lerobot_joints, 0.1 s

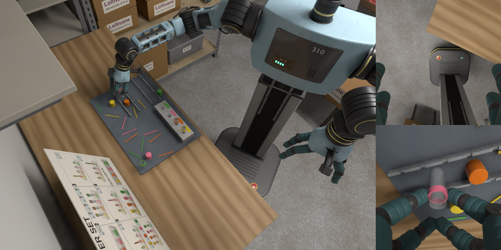R joints -37 45 43 99 -131 73 108, 315 -627 63, 27 -22 -94, 63 78 0, 16, tips 19 -16 130, 19 16 131, -19 3 129, -19 -9 129. L joints 102 37 -76 101 -76 109 -22, 434 126 371, 0 0 -100, 0 -100 0, 112, tips 19 66 131, 19 -66 131, -19 -66 131, -19 66 131. Torso joints 783. Base. Camera 830 -38 965, -48 -22 -85, -48 88 4
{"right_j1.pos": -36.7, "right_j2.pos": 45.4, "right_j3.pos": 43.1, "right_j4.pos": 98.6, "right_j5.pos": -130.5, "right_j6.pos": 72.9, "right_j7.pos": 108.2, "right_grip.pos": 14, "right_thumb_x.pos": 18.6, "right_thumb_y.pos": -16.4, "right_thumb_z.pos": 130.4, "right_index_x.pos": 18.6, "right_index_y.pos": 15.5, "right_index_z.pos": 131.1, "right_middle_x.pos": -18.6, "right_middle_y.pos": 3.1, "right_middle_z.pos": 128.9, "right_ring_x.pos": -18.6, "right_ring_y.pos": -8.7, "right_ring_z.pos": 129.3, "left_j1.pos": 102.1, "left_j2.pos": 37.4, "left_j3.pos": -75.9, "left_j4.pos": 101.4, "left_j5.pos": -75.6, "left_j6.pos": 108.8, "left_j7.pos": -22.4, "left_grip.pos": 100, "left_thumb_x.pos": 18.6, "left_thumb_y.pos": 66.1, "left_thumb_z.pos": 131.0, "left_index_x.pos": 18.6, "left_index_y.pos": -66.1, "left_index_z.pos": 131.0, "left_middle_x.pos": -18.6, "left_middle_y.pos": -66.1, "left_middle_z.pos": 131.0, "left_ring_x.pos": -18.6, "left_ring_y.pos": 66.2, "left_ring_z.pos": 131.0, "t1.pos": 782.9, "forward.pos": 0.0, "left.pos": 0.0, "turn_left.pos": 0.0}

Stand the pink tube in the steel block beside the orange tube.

{"right_j1.pos": -36.9, "right_j2.pos": 45.5, "right_j3.pos": 43.6, "right_j4.pos": 98.8, "right_j5.pos": -130.3, "right_j6.pos": 73.3, "right_j7.pos": 108.1, "right_grip.pos": 1, "right_thumb_x.pos": 18.6, "right_thumb_y.pos": -8.2, "right_thumb_z.pos": 127.4, "right_index_x.pos": 18.6, "right_index_y.pos": 1.8, "right_index_z.pos": 125.6, "right_middle_x.pos": -18.6, "right_middle_y.pos": -4.6, "right_middle_z.pos": 125.0, "right_ring_x.pos": -18.6, "right_ring_y.pos": 0.1, "right_ring_z.pos": 125.7, "left_j1.pos": 102.1, "left_j2.pos": 37.4, "left_j3.pos": -75.9, "left_j4.pos": 101.4, "left_j5.pos": -75.6, "left_j6.pos": 108.8, "left_j7.pos": -22.4, "left_grip.pos": 100, "left_thumb_x.pos": 18.6, "left_thumb_y.pos": 66.1, "left_thumb_z.pos": 131.0, "left_index_x.pos": 18.6, "left_index_y.pos": -66.1, "left_index_z.pos": 131.0, "left_middle_x.pos": -18.6, "left_middle_y.pos": -66.1, "left_middle_z.pos": 131.0, "left_ring_x.pos": -18.6, "left_ring_y.pos": 66.2, "left_ring_z.pos": 131.0, "t1.pos": 782.9, "forward.pos": 0.0, "left.pos": 0.0, "turn_left.pos": 0.0}
